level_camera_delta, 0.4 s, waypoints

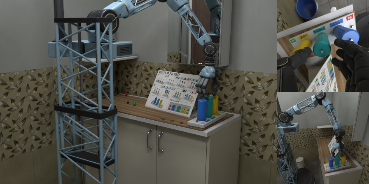R 443 439 2059, -1 100 0, -88 -1 -48, 67, tips 0 -43 175, 30 37 177, 0 47 178, -30 37 177. Base. Camera 1493, 0 20 98, 100 0 0

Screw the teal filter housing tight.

R500500502501407500499t500497500i500504501m500498500r500504501 B500500500
